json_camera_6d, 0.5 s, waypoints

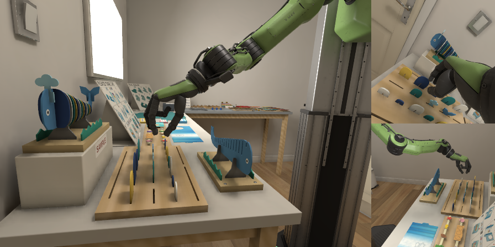R -60 16 495, -24 96 17, -95 -20 -22, 14, tips 15 33 124, 24 62 125, 6 61 125, -10 40 66. Base. Camera 250, 3 -98 -18
{"arm": {"position": [-0.060, 0.016, 0.495], "rotation": [0.180, 0.214, -0.960, -0.953, -0.204, -0.225], "gripper": 0.014, "thumb": [0.015, 0.033, 0.124], "index": [0.024, 0.062, 0.125], "middle": [0.006, 0.061, 0.125], "ring": [-0.010, 0.040, 0.066]}, "base": [0.000, 0.000, 0.000]}

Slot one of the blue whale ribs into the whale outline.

{"arm": {"position": [-0.120, 0.019, 0.480], "rotation": [0.177, 0.150, -0.973, -0.949, -0.237, -0.209], "gripper": 0.014, "thumb": [0.015, 0.033, 0.124], "index": [0.023, 0.061, 0.125], "middle": [0.006, 0.062, 0.125], "ring": [-0.010, 0.040, 0.066]}, "base": [0.000, 0.000, 0.000]}
